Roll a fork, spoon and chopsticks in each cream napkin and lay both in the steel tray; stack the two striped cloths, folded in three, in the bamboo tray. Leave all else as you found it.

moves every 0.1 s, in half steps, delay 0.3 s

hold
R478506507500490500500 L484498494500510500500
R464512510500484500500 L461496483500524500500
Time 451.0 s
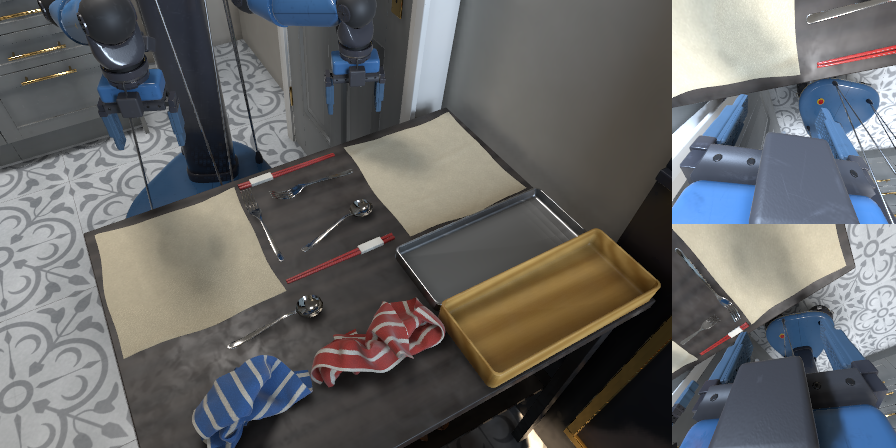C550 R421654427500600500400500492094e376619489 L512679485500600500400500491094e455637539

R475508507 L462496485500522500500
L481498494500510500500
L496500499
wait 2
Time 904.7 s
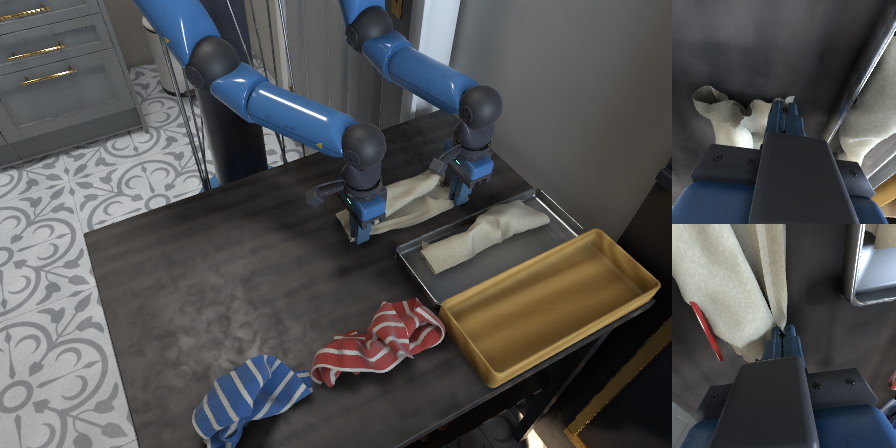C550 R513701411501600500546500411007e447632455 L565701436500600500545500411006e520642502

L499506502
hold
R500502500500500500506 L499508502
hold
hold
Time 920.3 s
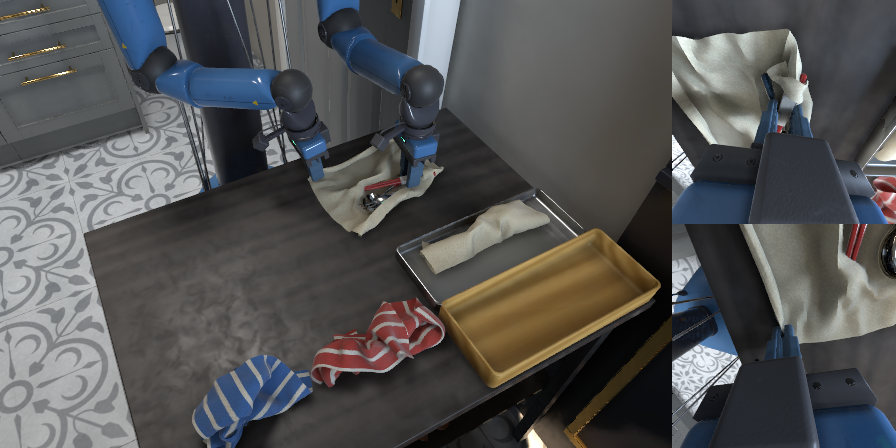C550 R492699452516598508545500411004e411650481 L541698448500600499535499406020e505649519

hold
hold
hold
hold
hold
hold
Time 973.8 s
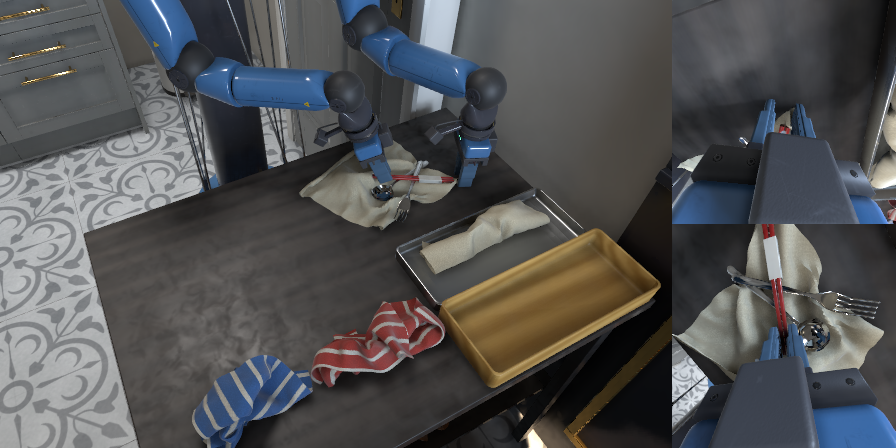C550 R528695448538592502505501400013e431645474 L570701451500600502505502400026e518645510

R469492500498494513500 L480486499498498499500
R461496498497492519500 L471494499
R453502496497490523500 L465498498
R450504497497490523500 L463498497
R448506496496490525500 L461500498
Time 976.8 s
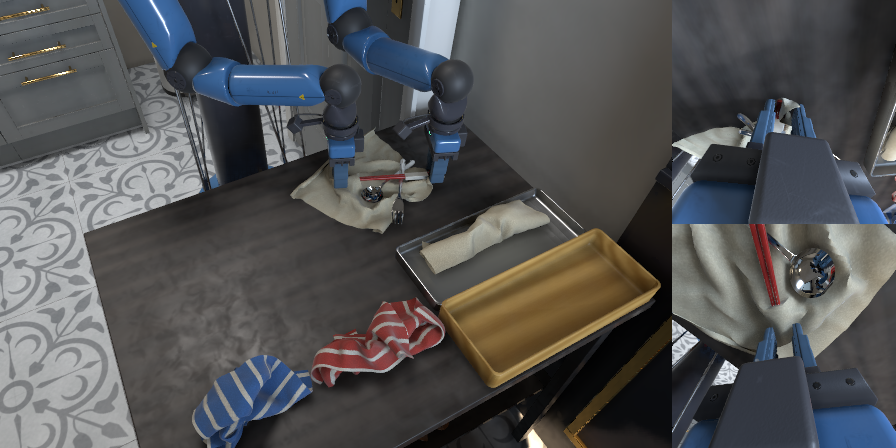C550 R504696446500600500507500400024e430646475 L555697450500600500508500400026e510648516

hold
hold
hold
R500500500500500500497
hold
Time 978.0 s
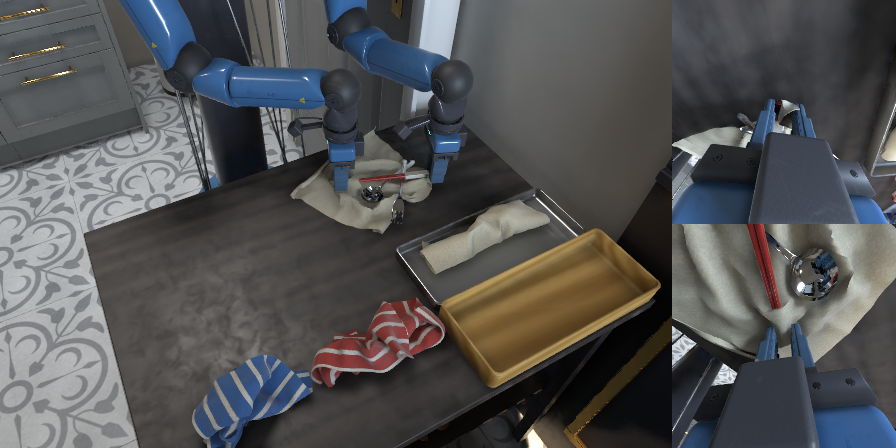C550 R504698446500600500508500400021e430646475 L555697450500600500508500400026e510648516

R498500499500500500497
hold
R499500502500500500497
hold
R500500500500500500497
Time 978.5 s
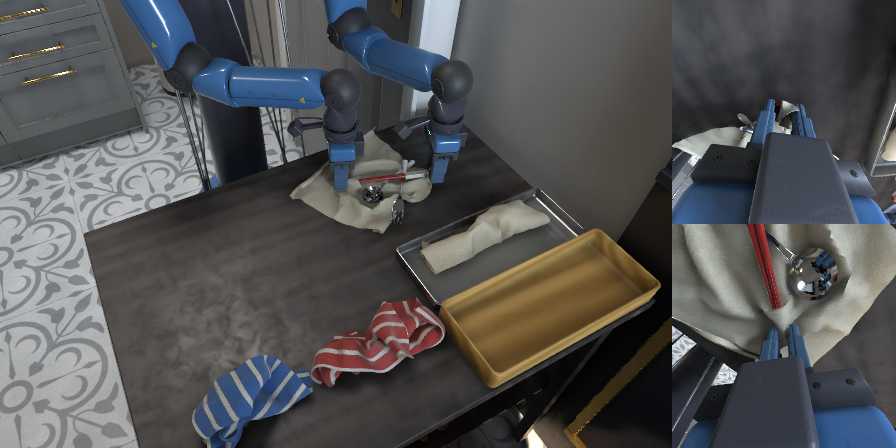C550 R504698446500600500508500400015e430646475 L555697450500600500508500400026e510648516

hold
R500500500500500500497
hold
hold
hold
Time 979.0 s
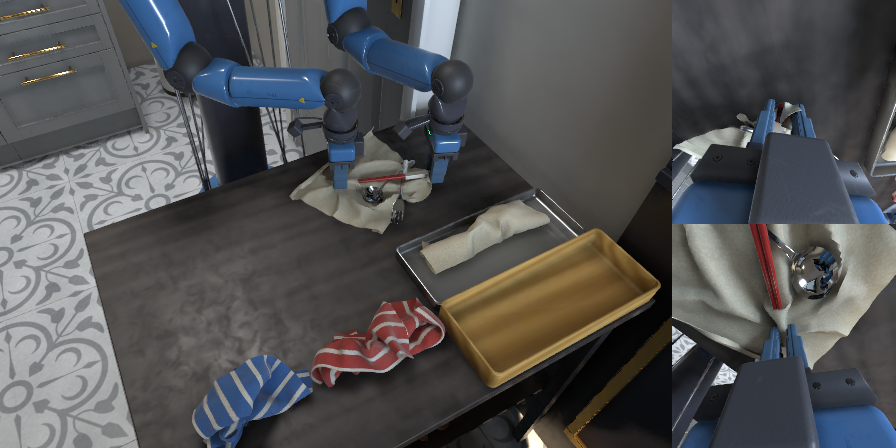C550 R504698446500600500508500400012e430646475 L555697450500600500508500400026e510648516

hold
L497494501
L497490501
L497488501
L495490502
L492494503499498502500
L492498503
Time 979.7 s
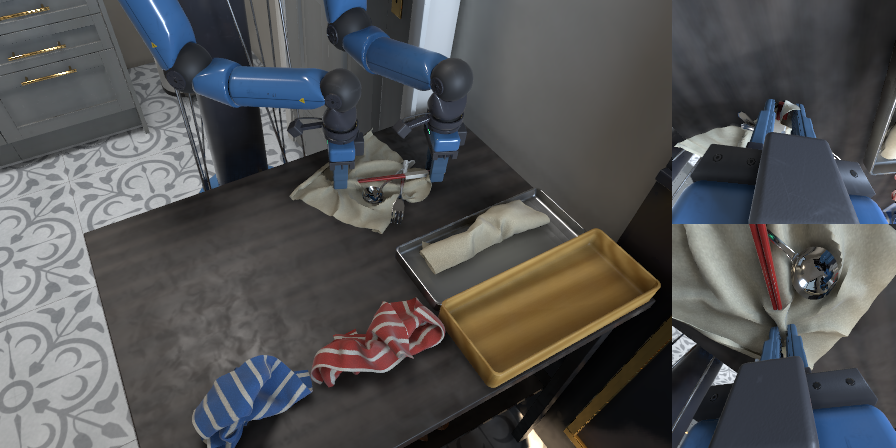C550 R504698446500600500508500400011e430646475 L554696450500600500508500400026e510648516

R500498500500500500497 L497498501500500500500
hold
hold
hold
hold
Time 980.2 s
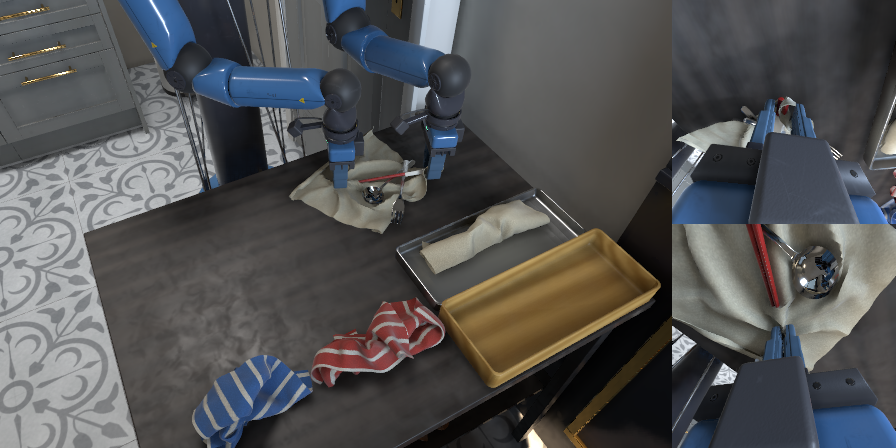C550 R504698446500600500508500400007e430646475 L553694451499600500508500400026e509648516

R500500500500500500497
hold
hold
R500500500500500500506 L498500499500500500497
hold
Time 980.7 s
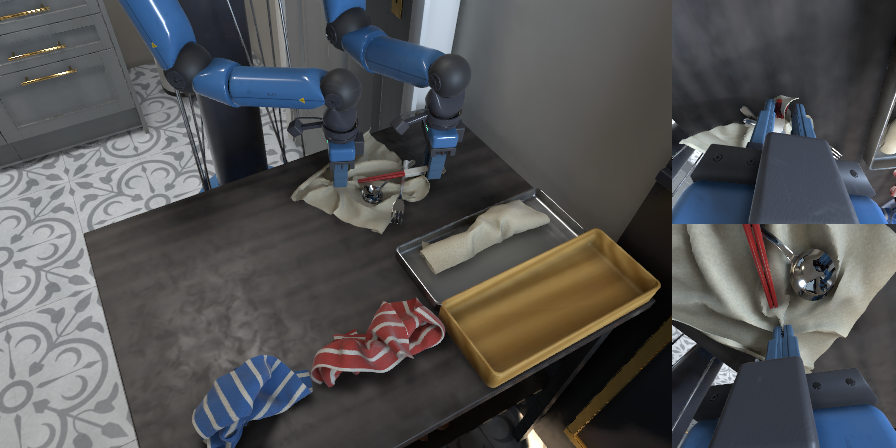C550 R504698446500600500508500400002e430646475 L553694451500600500508500400026e509648516

hold
hold
L500500500500500500497
hold
L500500500500500500497
hold
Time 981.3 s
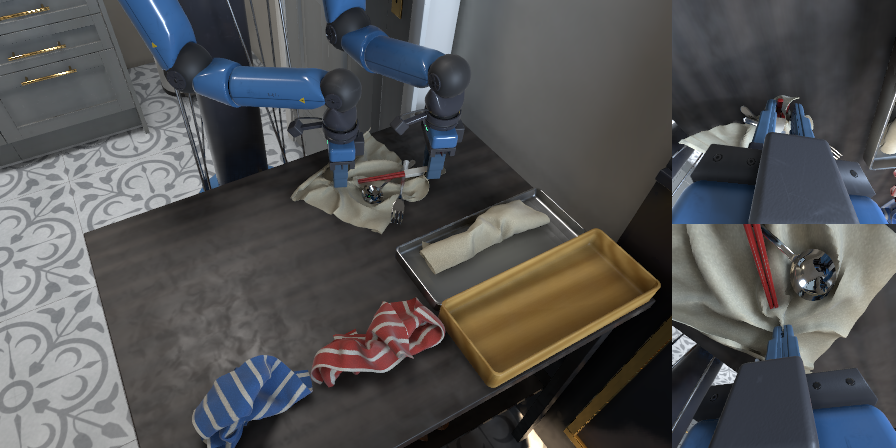C550 R504698446500600500508500400002e430646475 L553694450500600500508500400023e509648516

L499498502500500500497
hold
hold
L500500500
hold
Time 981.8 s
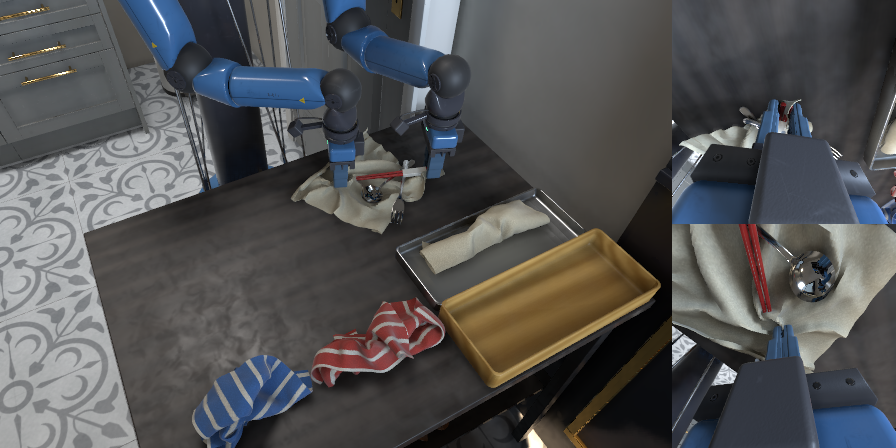C550 R504698446500600500508500400002e430646475 L553694451500600500508500400018e509648516

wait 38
L500500500500500500505
hold
L500498500500498500512
hold
hold
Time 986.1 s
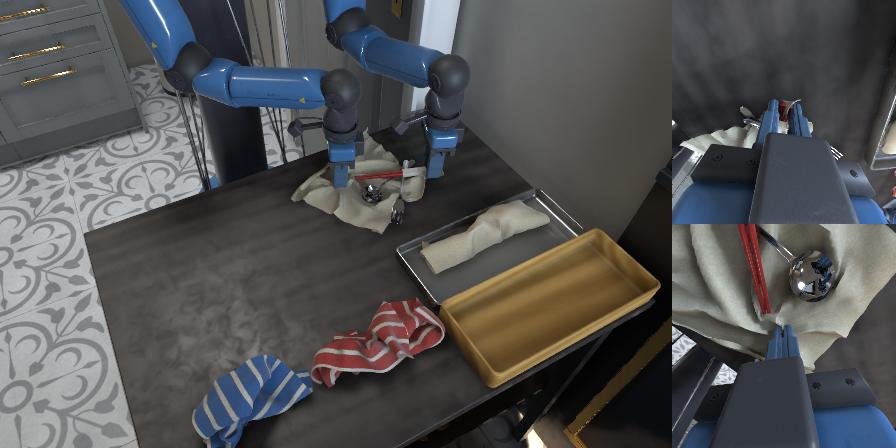C550 R504698446500600500508500400002e430646475 L553694451500600500508500400018e509648516

hold
hold
L500498500
L500492500
L500488500
L500488500
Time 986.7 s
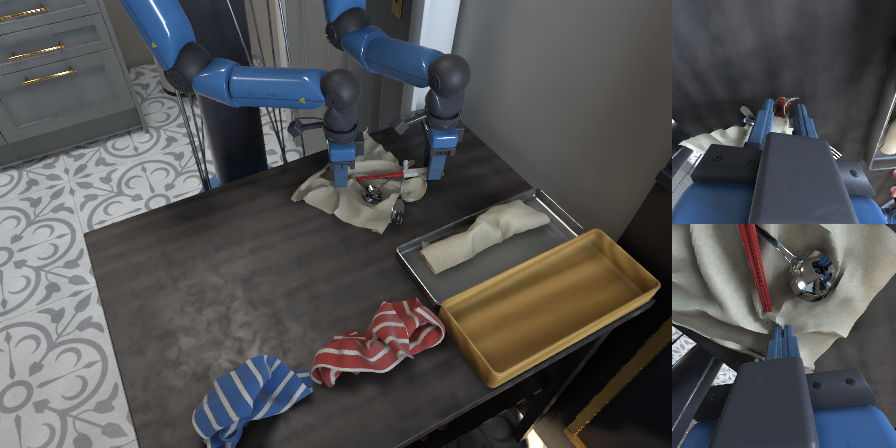C550 R504698446500600500508500400002e430646475 L553694451500600500509500400030e509648516

L487492500500504509500
L466496501498506521500
L454500501499508529500
L453500501498508530500
L466500501499506524500
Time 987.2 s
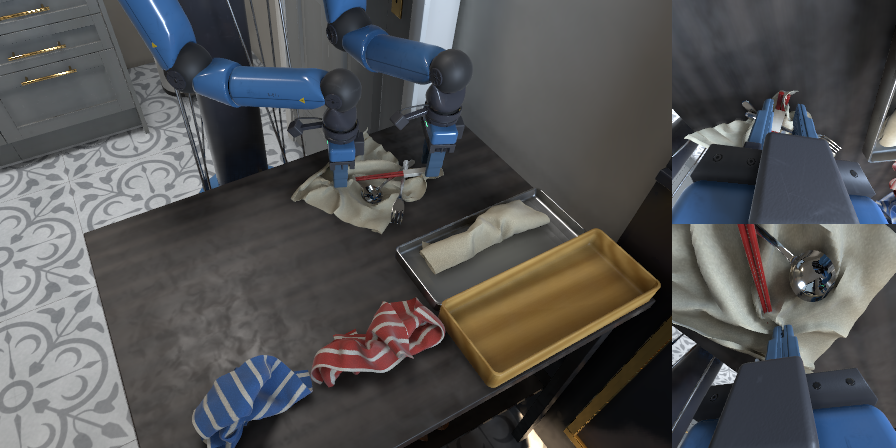C550 R504698446500600500508500400002e430646475 L551692450495600500507500400030e510648516

L484500501
hold
hold
hold
hold
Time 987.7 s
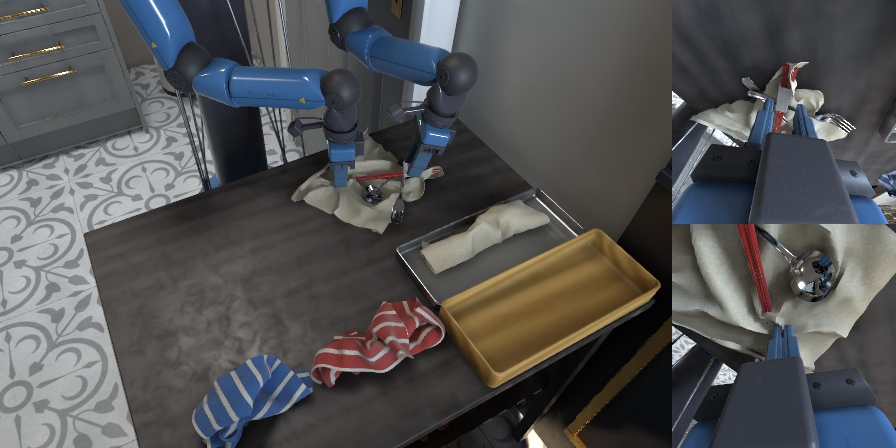C550 R504698446500600500508500400002e430646475 L542692451476597499502500400030e511648515

hold
hold
hold
hold
hold
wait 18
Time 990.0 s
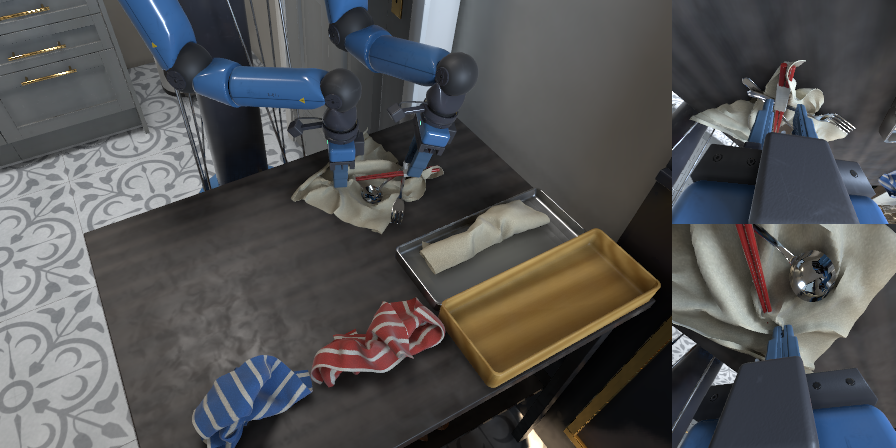C550 R504698446500600500508500400002e430646475 L542692451476597499502500400030e511648515

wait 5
L500506500
L499512502
L499514502500498500500
L499514502
L499514502500498500500
L499512502
L499508502
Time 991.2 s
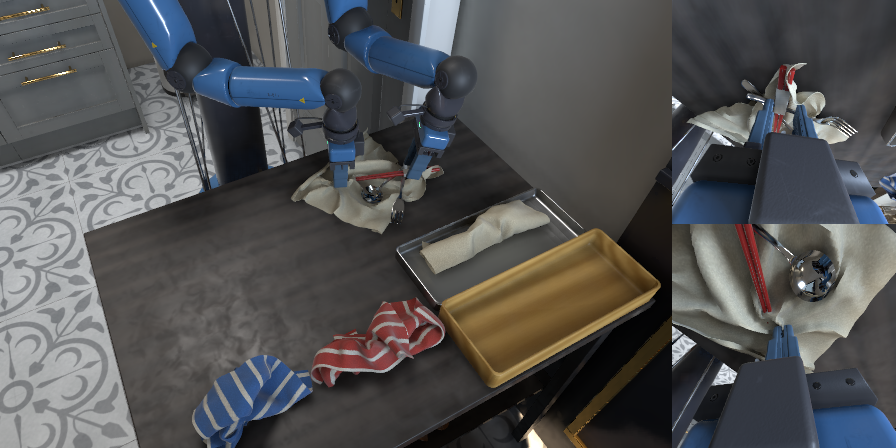C550 R504698446500600500508500400002e430646475 L542694451476597499502500400030e511648516

hold
hold
hold
L500498500500500500493
hold
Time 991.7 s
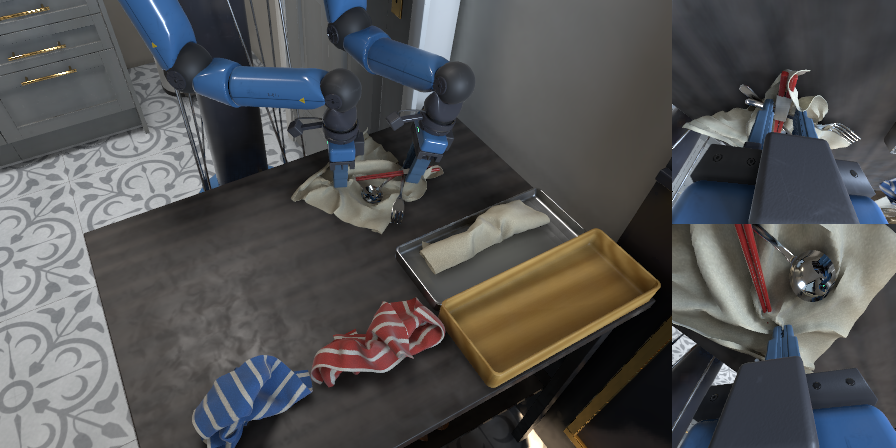C550 R504698446500600500508500400002e430646475 L542697451476597499503500400030e510648517

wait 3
L500500500500500500493
hold
L500500500500500500493
hold
L500500500500500500493
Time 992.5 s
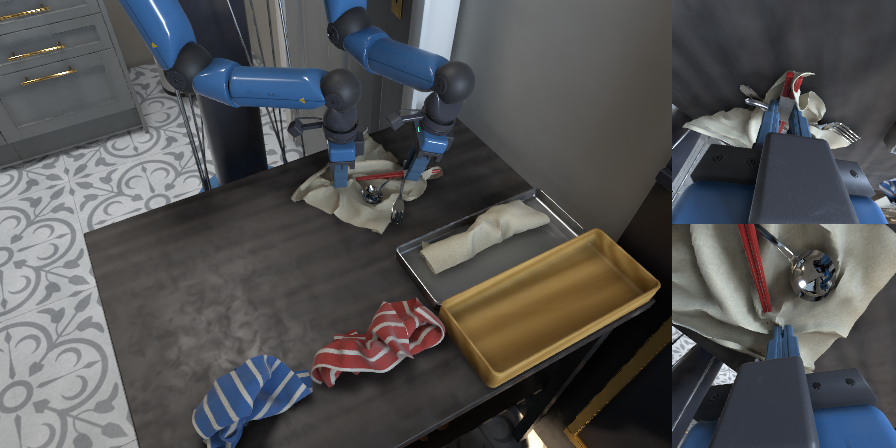C550 R504698446500600500508500400002e430646475 L542697451476597499503500400017e510648516

hold
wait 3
L502498501
L506498501
L509498500
L511498501
